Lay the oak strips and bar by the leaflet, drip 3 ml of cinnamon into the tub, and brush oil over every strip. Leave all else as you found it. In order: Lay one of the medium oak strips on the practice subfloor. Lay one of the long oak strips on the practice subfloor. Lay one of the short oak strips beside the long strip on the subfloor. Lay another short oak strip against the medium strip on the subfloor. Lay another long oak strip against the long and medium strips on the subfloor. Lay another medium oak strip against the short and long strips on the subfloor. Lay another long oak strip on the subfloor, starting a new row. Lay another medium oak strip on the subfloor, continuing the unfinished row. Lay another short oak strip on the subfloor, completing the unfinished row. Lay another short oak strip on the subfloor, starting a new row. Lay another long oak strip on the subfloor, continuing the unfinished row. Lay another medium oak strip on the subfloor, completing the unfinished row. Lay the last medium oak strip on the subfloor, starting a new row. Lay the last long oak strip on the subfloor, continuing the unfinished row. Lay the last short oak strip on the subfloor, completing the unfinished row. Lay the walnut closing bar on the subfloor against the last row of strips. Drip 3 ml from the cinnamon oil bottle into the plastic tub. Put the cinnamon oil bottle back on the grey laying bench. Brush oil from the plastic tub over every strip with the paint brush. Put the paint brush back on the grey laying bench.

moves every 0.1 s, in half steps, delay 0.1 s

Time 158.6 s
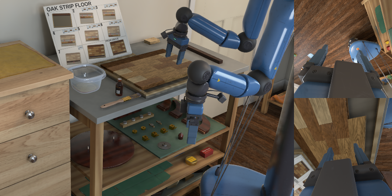C527 R542691726489599511567516428066e624661718 L550692554500600500505500600094e612659598

R477454600501500504500
R476454602501498506500
R476458602503498507500
R476462604505500507500
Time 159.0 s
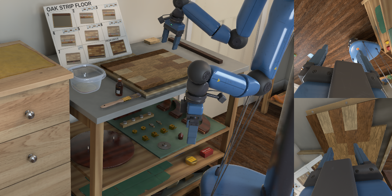C527 R536681749485598511567518428066e615659723 L550692554500600500505500600094e612659598

R476462606
R476464606504498503500
R476466606
R478470604502500498500
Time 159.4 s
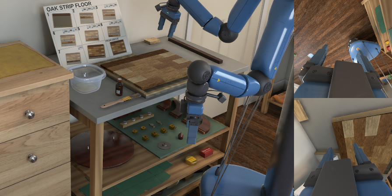C527 R531673772482598513567521429066e605655732 L550692554500600500505500600094e612659598

R478472606501500496500
R480474606497500493500
R480478604494498489500
R480480604492498487500
